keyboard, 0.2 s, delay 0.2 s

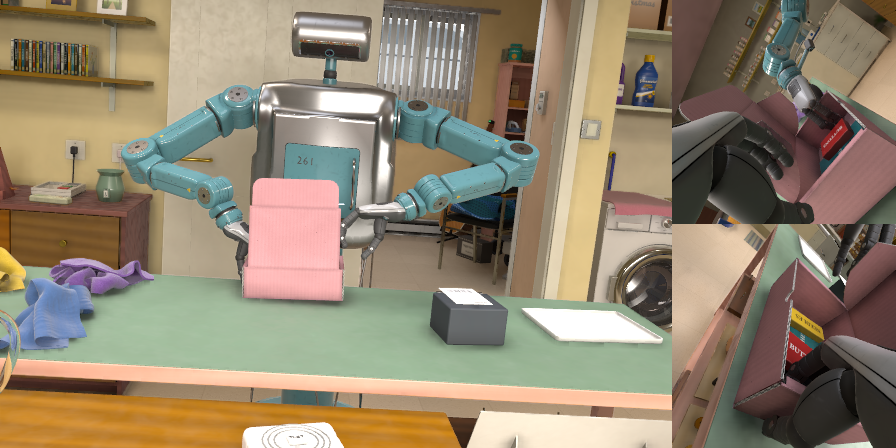R -164 443 1605, -1 100 -5, 95 -1 -32, 10, tips 13 31 125, 22 51 124, 4 59 125. L 69 340 1565, -38 88 -30, 91 41 4, 40, tips 15 -19 125, 22 -76 125, 4 -72 125. Base. Camera 460, 1 18 98, 100 -8 0

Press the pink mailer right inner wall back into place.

R> z28 thumb 2 -9 0 index 0 13 0 middle 0 9 0 L> a13 r3 s15 k4 q2 index 0 1 0 middle 1 -1 1
